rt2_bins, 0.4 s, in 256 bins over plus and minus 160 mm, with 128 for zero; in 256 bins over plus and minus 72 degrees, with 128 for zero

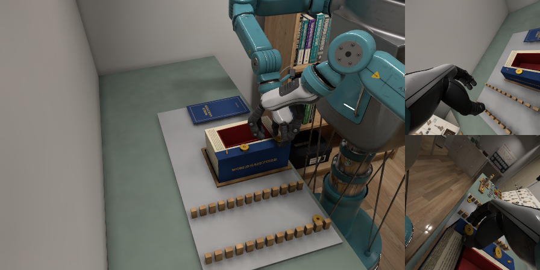R 368 55 129, -1 -1 -100, 6 100 -1, 34, tips 15 22 124, 24 71 125, 6 71 125. L 482 229 311, 0 0 -100, -90 43 0, 46, tips 15 -16 124, 24 -77 125, 7 -77 125. Base. Camera 756 698 748, -18 -75 -64, -96 28 -5

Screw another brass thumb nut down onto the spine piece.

0 128 128 127 128 127 184 163 128 128 128 127 129 128 128 128 128 128 128 128 128 128 128 134 128 128 128 128 128 128 128 128 128 128 128 128
